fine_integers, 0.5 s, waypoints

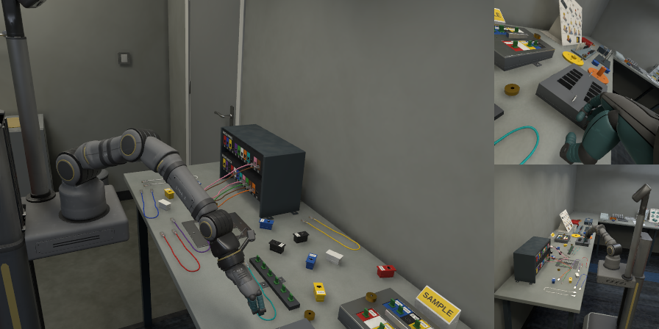R 372 -564 61, 26 0 -97, -1 -100 0, 12, tips 14 22 91, 15 57 92, 6 37 62. Base. Camera -6 -1192 706, 44 82 -36, 89 -45 5
37164,-56404,6111,-31145,214,-4077,1237,1439,2215,9070,1465,5724,9171,553,3700,6196,0,0,0

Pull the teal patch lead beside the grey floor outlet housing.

42044,-55568,1360,-31253,1265,-4111,1234,1445,2237,9071,1469,5709,9165,554,3677,6155,-2,-4,1
